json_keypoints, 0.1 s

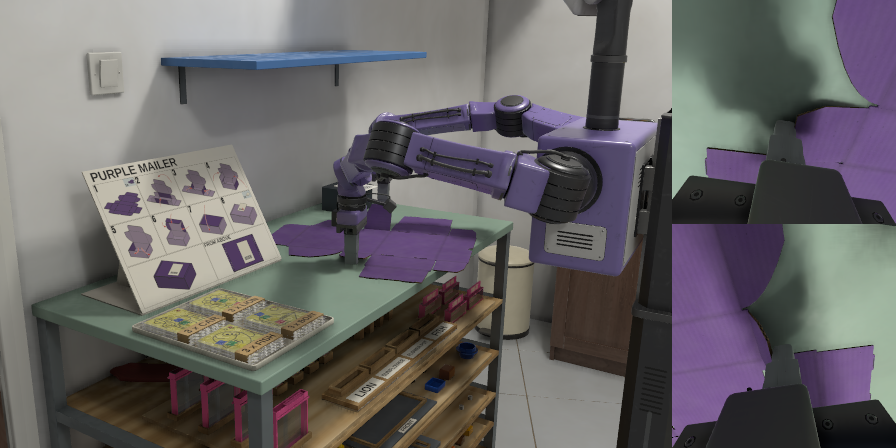R 652 -250 64, 0 1 -100, 26 -97 -1, 0. L 564 78 14, 0 0 -100, 25 -97 0, 0. Base. Camera -224 1462 536, 50 -83 -27, -86 -52 0
{"right": {"points": [652.1, -251.5, 184.2, 649.7, -240.4, 64.3, 654.9, -259.7, 64.1]}, "left": {"points": [564.2, 78.1, 134.3, 566.8, 68.8, 14.2, 561.8, 88.1, 14.3]}, "base": [0.0, 0.0, 0.000]}

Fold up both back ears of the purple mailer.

{"right": {"points": [641.5, -209.0, 175.2, 636.0, -187.6, 56.8, 641.2, -206.9, 54.8]}, "left": {"points": [565.4, 75.0, 134.0, 568.0, 65.3, 14.0, 563.0, 84.7, 14.0]}}
